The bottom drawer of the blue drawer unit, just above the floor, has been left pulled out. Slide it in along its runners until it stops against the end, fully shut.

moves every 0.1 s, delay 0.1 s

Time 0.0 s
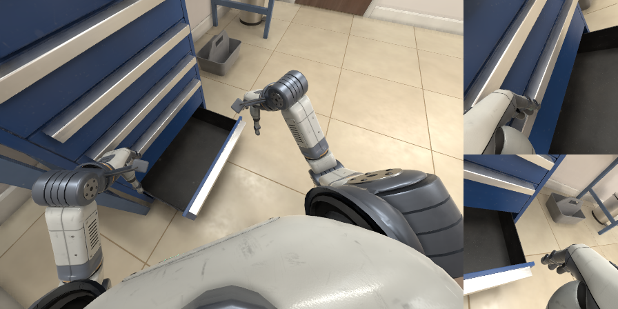C562 R519606341501600500467500594096t515488623i521606624m504606625r487607622l472604602e567601286 L430613294500600500534501406096t515512623i521394624m504394625r487393622l472396602e429606218

hold
R499505496499498500500
R498513491499494499500
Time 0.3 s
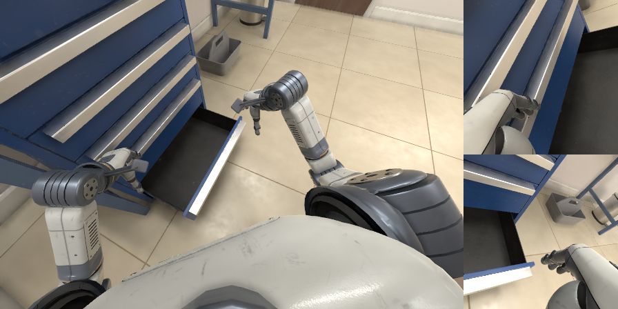C562 R519606341501600500466500594096t515488623i521606624m504606625r487607622l472604602e567601286 L430613294500600500534501406096t515512623i521394624m504394625r487393622l472396602e429606218

R497521485498490498500
R495528479497487497500
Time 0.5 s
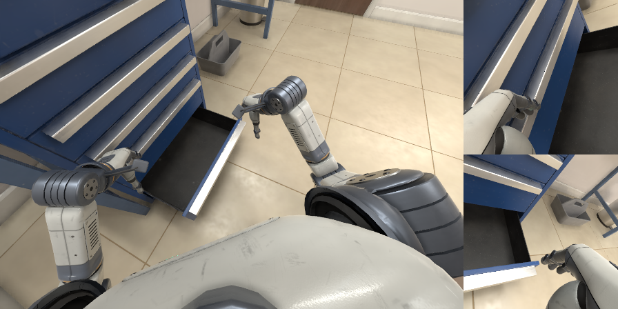C562 R519610339502600499461502592096t515488623i521606624m504606625r487607622l472604602e569602283 L430613294500600500534501406096t515512623i521394624m504394625r487393622l472396602e429606218

R494533475496485497500
R494535474496484497500
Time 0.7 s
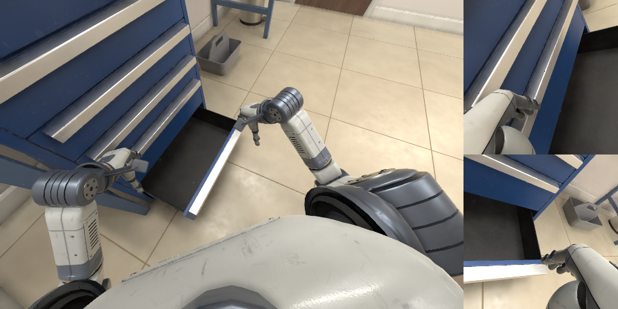C562 R518617334505600496452505587096t515488623i521606624m504606625r487607622l472604602e571602279 L430613294500600500534501406096t515512623i521394624m504394625r487393622l472396602e429606218

R494535474496484497500
R494536473496484497500
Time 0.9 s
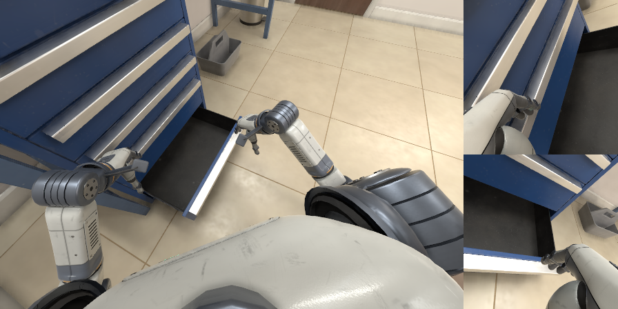C562 R516626326509599494439510579096t515488623i521606624m504606625r487607622l472604602e575603272 L430613294500600500534501406096t515512623i521394624m504394625r487393622l472396602e429606218

R494536474496484497500
R493536474496483497500
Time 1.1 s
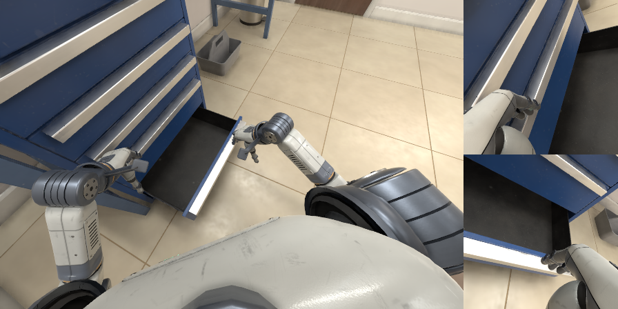C562 R515635320512599492430514570096t515488623i521606624m504606625r487607622l472604602e577603268 L430613294500600500534501406096t515512623i521394624m504394625r487393622l472396602e429606218

R493535474497483497500
R492536474497484497500
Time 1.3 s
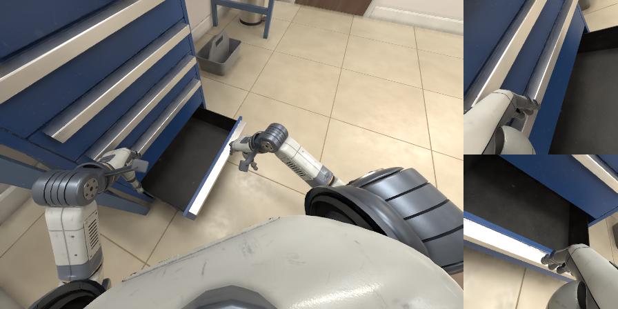C562 R513643315516598491422518560096t515488623i521606624m504606625r487607622l472604602e578602266 L430613294500600500534501406096t515512623i521394624m504394625r487393622l472396602e429606218

R491535475496485497500
R490535476496486498500
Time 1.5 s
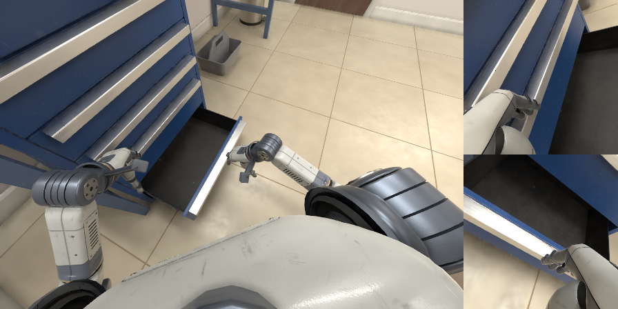C562 R512650309520598490416522549096t515488623i521606624m504606625r487607622l472604602e578603265 L430613294500600500534501406096t515512623i521394624m504394625r487393622l472396602e429606218

R491532479498490499500
R492528482
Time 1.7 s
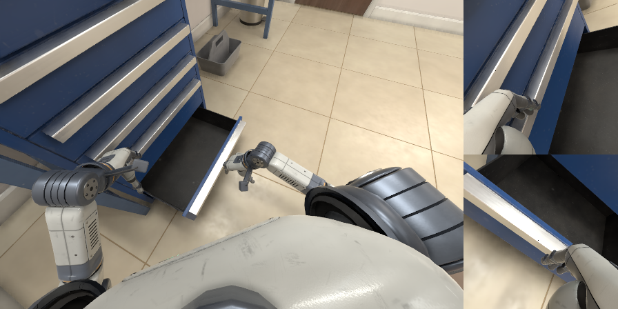C562 R510656305521597490413524543096t515488623i521606624m504606625r487607622l472604602e577603265 L430613294500600500534501406096t515512623i521394624m504394625r487393622l472396602e429606218

R493521487500499500500
R494515490
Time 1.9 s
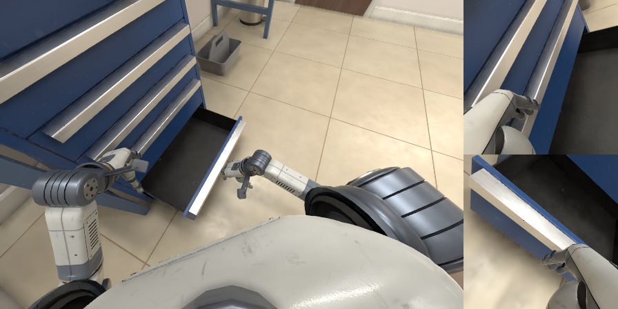C562 R508663301522597490412524541096t515488623i521606624m504606625r487607622l472604602e576605262 L430613294500600500534501406096t515512623i521394624m504394625r487393622l472396602e429606218

R496509494
hold
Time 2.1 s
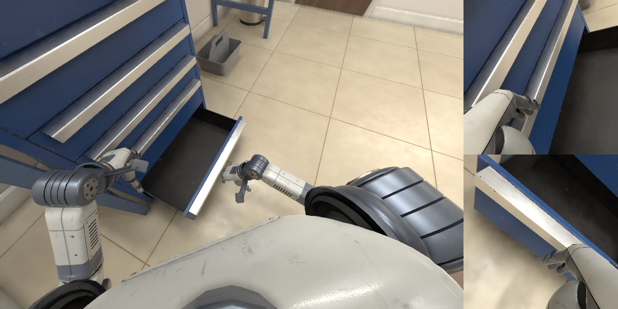C562 R508665300522597490412524541096t515488623i521606624m504606625r487607622l472604602e575605261 L430613294500600500534501406096t515512623i521394624m504394625r487393622l472396602e429606218

hold
R499500500
R494500503
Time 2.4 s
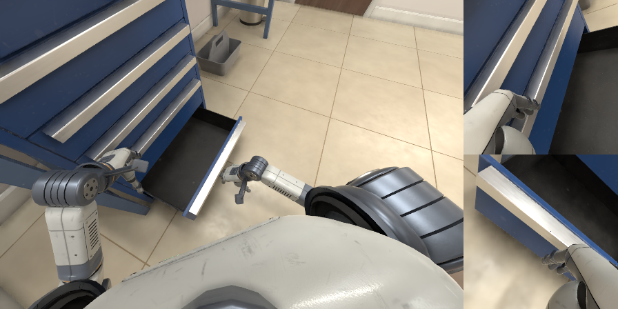C562 R507665300522597490412524541096t515488623i521606624m504606625r487607622l472604602e575605260 L430613294500600500534501406096t515512623i521394624m504394625r487393622l472396602e429606218

R488500506
R481500509
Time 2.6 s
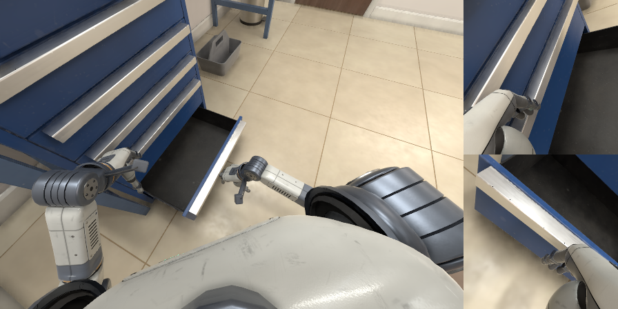C562 R506665301522597490412524541096t515488623i521606624m504606625r487607622l472604602e572606261 L430613294500600500534501406096t515512623i521394624m504394625r487393622l472396602e429606218

R475500511500500501500
R467500515m500505499
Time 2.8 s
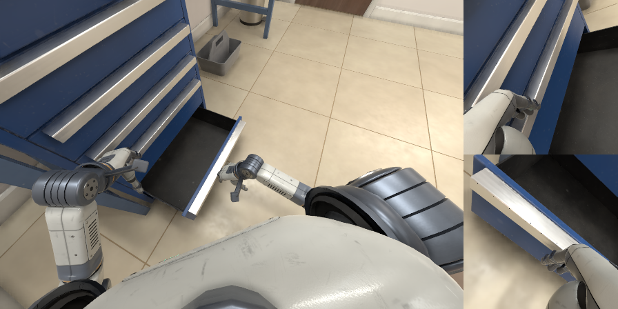C562 R503665302522597490412524541096t515488623i521606624m504602626r487607622l472604602e570607262 L430613294500600500534501406096t515512623i521394624m504394625r487393622l472396602e429606218

R463499517m500505499
R459499519m500506498
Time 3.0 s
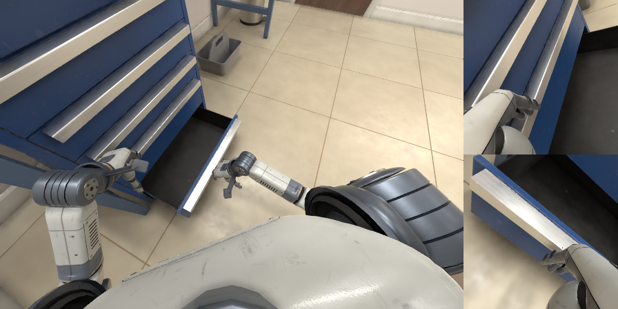C562 R495665306521597490412523541096t515488623i521606624m504603626r487607622l472604602e560610267 L430613294499600500534501406096t515512623i521394624m504394625r487393622l472396602e429606218

R456499520501500501500m500506498
R454500520e465496531
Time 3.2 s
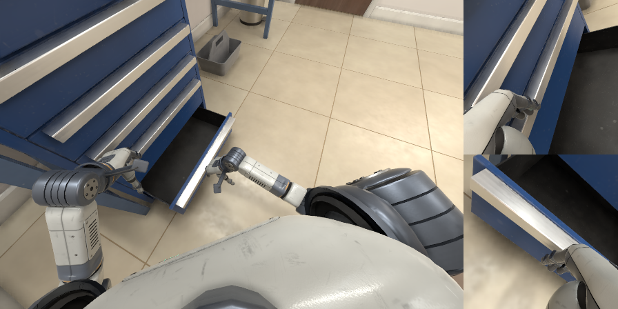C562 R486665310521597490412524541096t515488623i521606624m504603626r487607622l472604602e552610271 L430613294499600500534501406096t515512623i521394624m504394625r487393622l472396602e429606218

R456499520m500506498e468491535
R457499520500499502500m501506498e463490527
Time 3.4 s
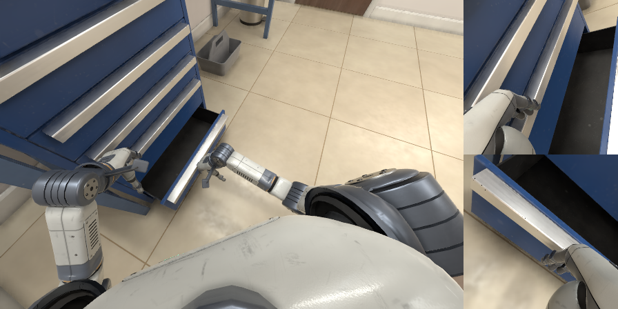C562 R477666314521597490412523542096t515488623i521606624m503606625r487607622l472604602e545609279 L430613294499600500534501406096t515512623i521394624m504394625r487393622l472396602e429606219

R457499519e460489518
R460499517
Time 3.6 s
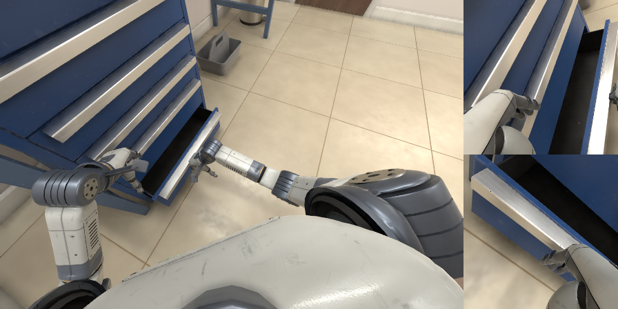C562 R468666318520597490412522541096t515488623i521606624m503606625r487607622l472604602e536606283 L430613294499600500534501406096t515512623i521394624m504394625r487393622l472396602e429606218

R464499515501500501500e466485515
R471500513m501503499e473484516
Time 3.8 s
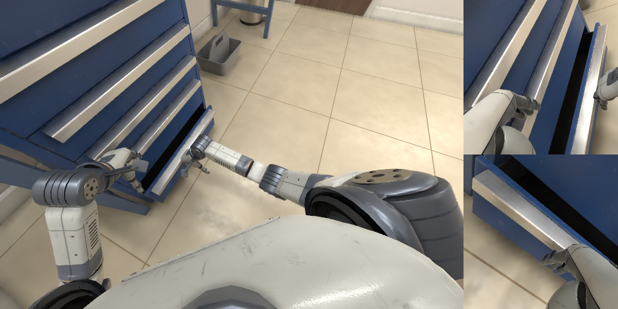C562 R459666322520598490412522541096t515488623i521606624m503608625r487607622l472604602e528603287 L430613294499600500534501406096t515512623i521394624m504394625r487393622l472396602e429606218

R477500510e479484514
R483500508e484486511
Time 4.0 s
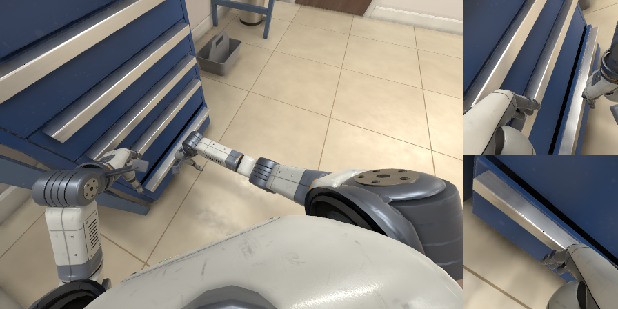C562 R455666324519598490412522542096t515488623i521606624m504609624r487607622l472604602e525601288 L430613294499600500534500406096t515512623i521394624m504394625r487393622l472396602e429606219

R488500505m501501500e488490507
R495500503m500497501e495495503
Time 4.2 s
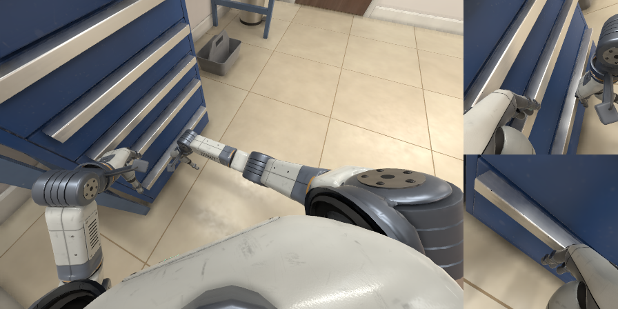C562 R450665326519598490412521542096t515488623i521606624m504610624r487607622l472604602e521598291 L430613294499600500534501406096t515512623i521394624m504394625r487393622l472396602e429606219

hold
hold
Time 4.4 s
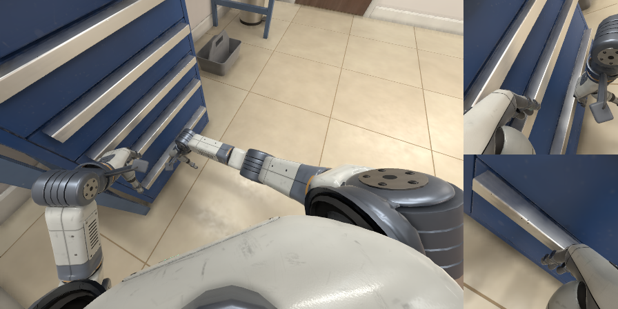C562 R449665327519598491412521542096t515488623i521606624m505605626r487607622l472604602e519597292 L430613294499600500534501406096t515512623i521394624m504394625r487393622l472396602e429606219

hold
R516499493m499503500e524507502 L507500502
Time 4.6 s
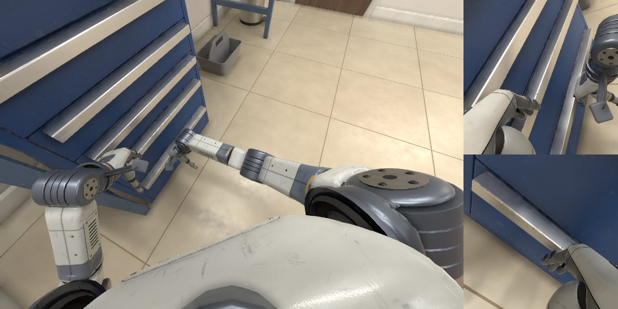C562 R449665327519598491412521542096t515488623i521606624m505604626r487607622l472604602e519597292 L430613294500600500534501406096t515512623i521394624m504394625r487393622l472396602e429606219

R534496484m499504499e547515501 L515500504
R546493478m500501500 L520499506
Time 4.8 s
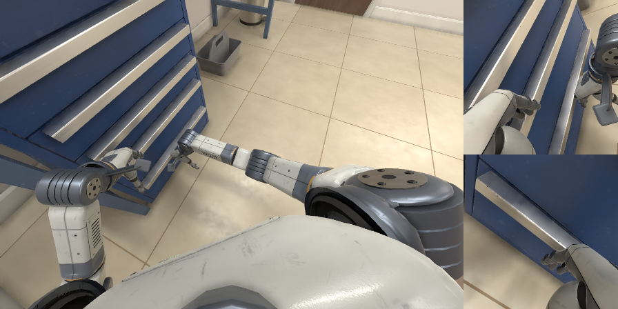C562 R456665324518598491412520542096t515488623i521606624m504607625r487607622l472604602e529600292 L433613295500600500534500406096t515512623i521394624m504394625r487393622l472396602e430607220

R547488478m500499500 L521500506
R541486481 L518500505
